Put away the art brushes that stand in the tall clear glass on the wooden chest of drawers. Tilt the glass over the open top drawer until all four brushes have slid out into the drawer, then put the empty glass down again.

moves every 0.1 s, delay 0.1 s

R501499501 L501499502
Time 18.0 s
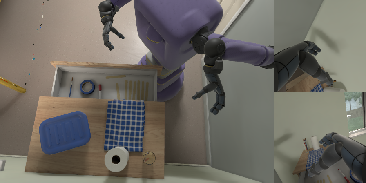C573 R467724387563546438444473422083t517489604i526592607m507592607e448767483 L557671291442537427420459543083t517511604i526408607m507408607e630674340

L500502499
L499508495
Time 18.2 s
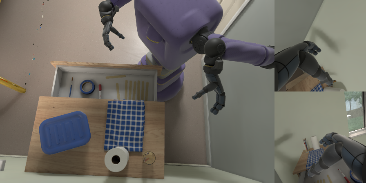C573 R467724387563547438444473422083t517489604i526592607m507592607e447767483 L557672291442537427420459543083t517511604i526408607m507408607e630674340

L498518489499503499500
L497529482498507497500
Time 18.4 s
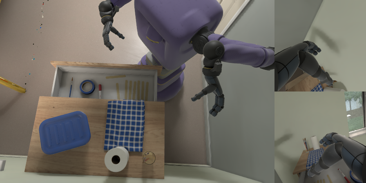C573 R467724387563546438444473422083t517489604i526592607m507592607e447767483 L556676288441537428420460545083t517511604i526408607m507408607e630677338

L497536477498510495500
L496538476497512494500
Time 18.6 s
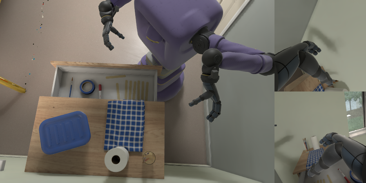C573 R467724387563547438444473422083t517489604i526592607m507592607e447767483 L555684283437538432422463551083t517511604i526408607m507408607e632685333

L495536478497512494500
L495532481497511495500
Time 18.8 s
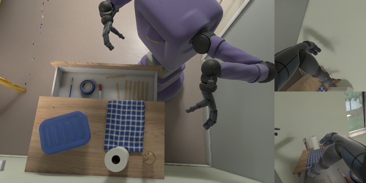C573 R467724387563547438444473422083t517489604i526592607m507592607e447767483 L554690279434539436425467557083t517511604i526408607m507408607e633690331

L495530482497511495500e507521498
L494533481497511495500e510503508
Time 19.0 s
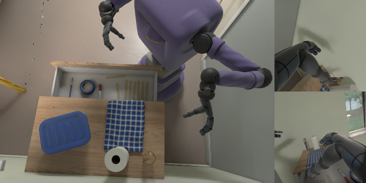C573 R467724387563547438444473422083t517489604i526592607m507592607e448767483 L552699273429540442431472566083t517511604i526408607m507408607e635701328

L495537480497512494500
L493539478497513493500
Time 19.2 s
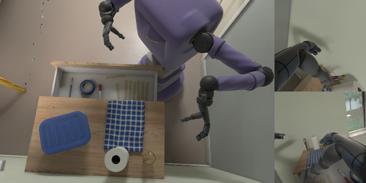C573 R467725387563547438444473422083t517489604i526592607m507592607e448767483 L550705270426541447434475571083t517511604i526408607m507408607e636700329

L492538478497514493500
L491538479497514494500
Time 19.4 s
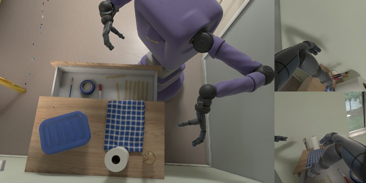C573 R467724387563547438444473422083t517489604i526592607m507592607e447768483 L548714265423544454441481579083t517511604i526408607m507408607e638700331

L491537479497513494500
L490537480497514493500
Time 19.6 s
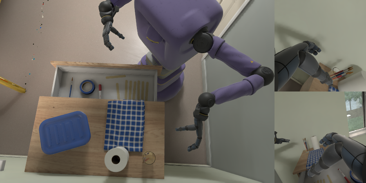C573 R467724387563547438444473422083t517489604i526592607m507592607e447768483 L546723260421547461449485585083t517511604i526408607m507408607e637701330

L489535481496515493500
L489534482496514493500
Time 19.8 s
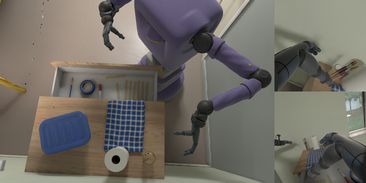C573 R467724387563547438444473422083t517489604i526592607m507592607e447767483 L543734255419551470461491592083t517511604i526408607m507408607e635704327

L488533483497514494500
L486535482497514494500
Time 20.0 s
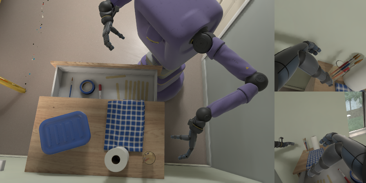C573 R467724387563547438444473422083t517489604i526592607m507592607e447767483 L541740252419554476468494595083t517511604i526408607m507408607e633706325

L483536482497512494500
L481533485498508496500
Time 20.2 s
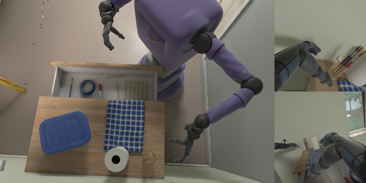C573 R467724387563547438444473422083t517489604i526592607m507592607e447767483 L537750246420558485480498598083t517511604i526408607m507408607e628715320

L481527489498505498500
L486518495499502499500
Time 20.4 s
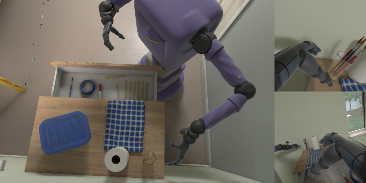C573 R467725387563547438444473422083t517489604i526592607m507592607e447768483 L532757243420559487484500599083t517511604i526408607m507408607e624722317

L490509499
L495502500
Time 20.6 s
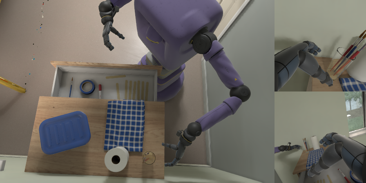C573 R467724387563547438444473422083t517489604i526592607m507592607e447767483 L530760243420559487484500599083t517511604i526408607m507408607e622725316

hold
hold
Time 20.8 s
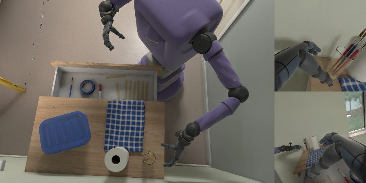C573 R467724387563547438444473422083t517489604i526592607m507592607e447767483 L530760243420559487484500599083t517511604i526408607m507408607e621726316

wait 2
L501497502
L501496503
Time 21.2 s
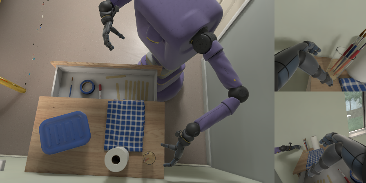C573 R467724387563547438444473422083t517489604i526592607m507592607e447768483 L530760243420559487484500599083t517511604i526408607m507408607e621726316

L501496503
hold
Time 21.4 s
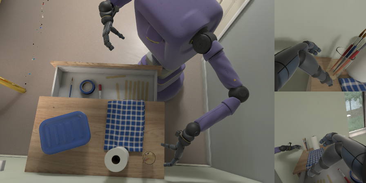C573 R467724387563547438444473422083t517489604i526592607m507592607e447768483 L530759243420559487484500599083t517511604i526408607m507408607e622725316

hold
L500499502
L495501501
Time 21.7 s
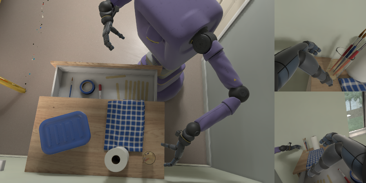C573 R467724387563547438444473422083t517489604i526592607m507592607e447768483 L530759243420559487484500599083t517511604i526408607m507408607e622725316

L489504501
L481509499
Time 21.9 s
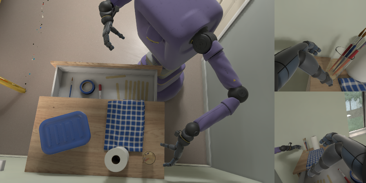C573 R467724387563547438444473422083t517489604i526592607m507592607e447768483 L527761243420559487484500599083t517511604i526408607m507408607e620728315

L475514498
L472518498
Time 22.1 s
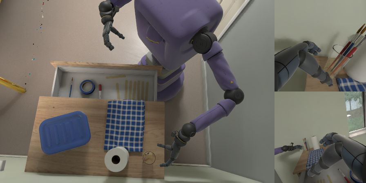C573 R467724387563547438444473422083t517489604i526592607m507592607e447767483 L524763242420559487484500599083t517511604i526408607m507408607e618730315

L473517498t500495501i500506500m500506500
L477516498t500489501i500512500m500512500
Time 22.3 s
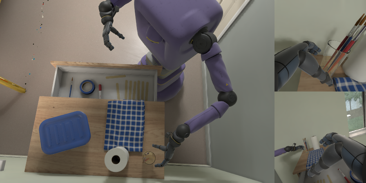C573 R467725387563547438444473422083t517489604i526592607m507592607e447768483 L516769241420559487484500599083t517510605i526409607m507409607e609739313

L481512498t500488501i500512500m500512500
L487508500t500494500i500510500m500510500
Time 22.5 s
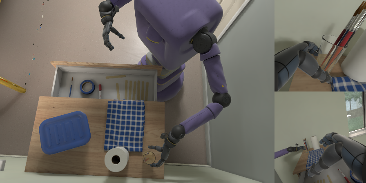C573 R467724387563547438444473422083t517489604i526592607m507592607e447768483 L511772240420559487484500599068t517502606i526418607m507418607e604743313

L492504501t500495500i500505500m500505500
Li500501500m500501500
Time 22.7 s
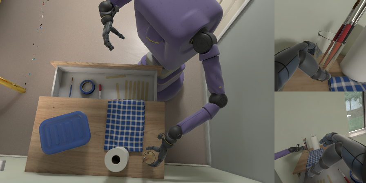C573 R467724387563547438444473422083t517489604i526592607m507592607e447767483 L510773240420559487484500599063t517499606i526421607m507421607e603744313

Lt500489501i500505500m500501500
Lt501481500i500513499m500507500
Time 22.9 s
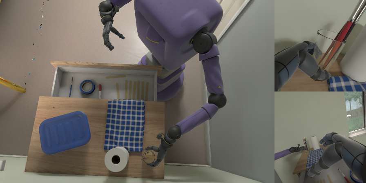C573 R467724387563547438444473422083t517489604i526592607m507592607e447767483 L509773240420559487484500599060t517497606i526422607m507422607e602744313

Lt501479498i500515498m500508499
L500498501t501473496i500521497m500511499
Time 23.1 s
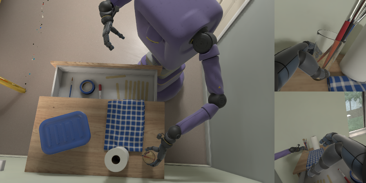C573 R467724387563547438444473422083t517489604i526592607m507592607e447767483 L509773240420559487484500599055t517494606i526423607m507423607e602744313

hold
Lt501472495i500521496m500512499
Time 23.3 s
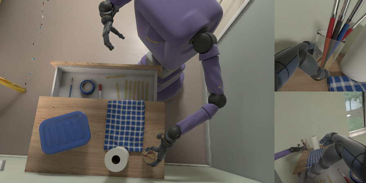C573 R467724387563547438444473422083t517489604i526592607m507592607e447768483 L509773240420559487484500599054t517493606i526424607m507424607e602744313

Lt502472495
hold
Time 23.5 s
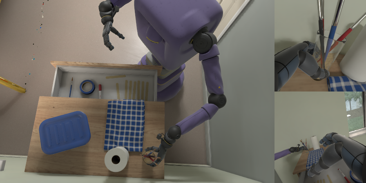C573 R467725387563547438444473422083t517489604i526592607m507592607e447768483 L509773240420559487484500599054t517493606i526424607m507424607e602744313

hold
hold
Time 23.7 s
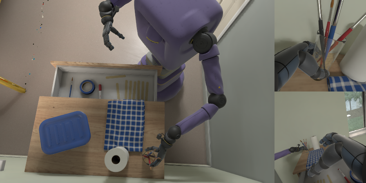C573 R467724387563547438444473422083t517489604i526592607m507592607e447768483 L509773240420559487484500599054t517493606i526424607m507424607e602744313

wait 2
L501492502
L500484505500501500500
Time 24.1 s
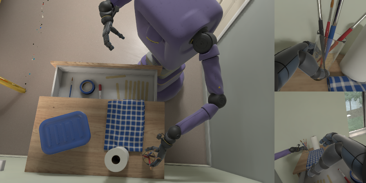C573 R467724387563547438444473422083t517489604i526592607m507592607e447768483 L509773240420559487484500599054t517493606i526424607m507424607e602744312

L497470514500503500500
L495461524501506498500
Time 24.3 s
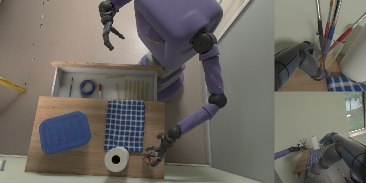C573 R467725387563547438444473422083t517489604i526592607m507592607e447768483 L509771241420559488485500599054t516493606i526424607m507424607e603743312

L493464533504509495500
L492474538506512493500
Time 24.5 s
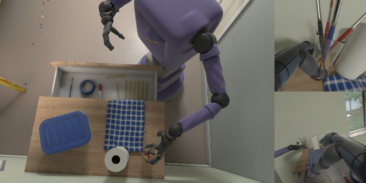C573 R467724387563547438444473422083t517489604i526592607m507592607e447768483 L508763245421560492489499599054t516493606i526424607m507424607e605739312

L492483539508512491500
L493487539509512490500
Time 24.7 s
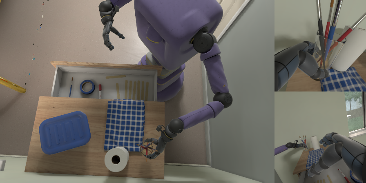C573 R467724387563547438444473422083t517489604i526592607m507592607e447768483 L506757256425566504499493600054t516493606i526424607m507424607e606735311

L494490538510511490500
L494491538511509490500
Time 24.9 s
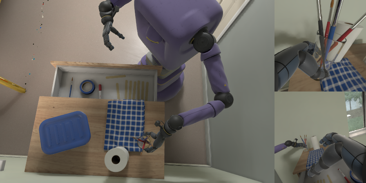C573 R467725387563547438444473422083t517489604i526592607m507592607e447768483 L504755264431571515507486599054t516493606i526424607m507424607e605734311

L494493538511508489500
L494495538511508489500
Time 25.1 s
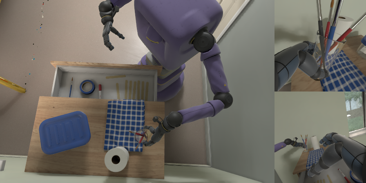C573 R467725387563547438444473422083t517489604i526592607m507592607e447768483 L503754271437574523511479597054t516493606i526424607m507424607e604733310

L494496539512508489500
L495497540512507490500
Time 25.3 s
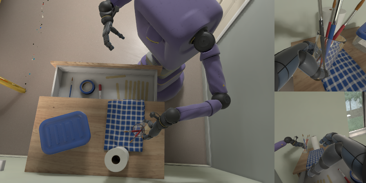C573 R467724387563547438444473422083t517489604i526592607m507592607e447768483 L502754281447577536516467593054t516493606i526424607m507424607e599733309

L495499541512507490500
L495500542513507490500
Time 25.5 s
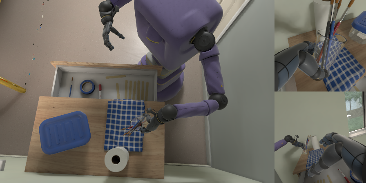C573 R467724387563547438444473422083t517489604i526592607m507592607e447768483 L501754290455577546518458589054t516493606i526424607m507424607e595734308

L495501542513506491500
L495503543513506491500
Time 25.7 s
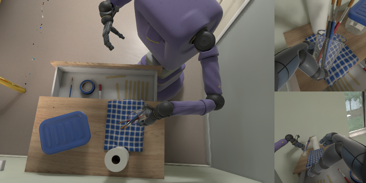C573 R467724387563547438444473422083t517489604i526592607m507592607e447767483 L500754300464575556518447583054t516493606i526424607m507424607e591734308

L496505543513506491500
L496506544514505491500
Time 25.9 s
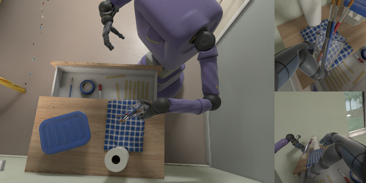C573 R467724387563547438444473422083t517489604i526592607m507592607e447768483 L499755307470572562518440578054t516493606i526424607m507424607e589735308

L497507543514504491500
L497509543514504491500
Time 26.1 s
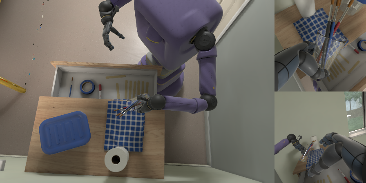C573 R467724387563547438444473422083t517489604i526592607m507592607e447768483 L499757319479566573516429569054t517493606i526424607m507424607e583737308

L497511544514504491500
L497512544513503490500
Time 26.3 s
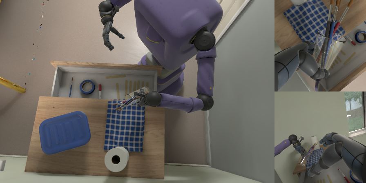C573 R467724387563547438444473422083t517489604i526592607m507592607e447767483 L498759326484560578513423562054t517493606i526424607m507424607e581739309

L498515543512502489500
L498517542511501489500
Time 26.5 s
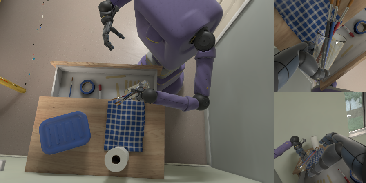C573 R467724387563547438444473422083t517489604i526592607m507592607e447768483 L498762336491553584508416554054t517493606i526424607m507424607e577741310

L499519541511500488500
L499521539510500488500
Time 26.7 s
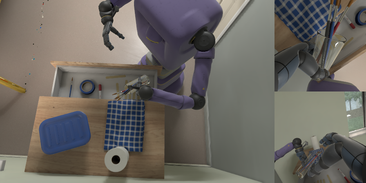C573 R467724387563547438444473422083t517489604i526592607m507592607e447767483 L497767348497544590499410544054t517493606i526424607m507424607e571747312

L500521532507500491500
L500519526504500494500
